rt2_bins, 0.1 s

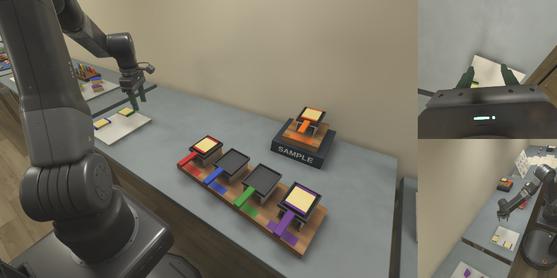R 442 310 117, 0 0 -100, -89 -46 0, 62. Base. Camera 26 -385 512, 60 50 -62, 60 -80 -5

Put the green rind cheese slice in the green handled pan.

0 129 146 128 127 128 115 112 128 128 128
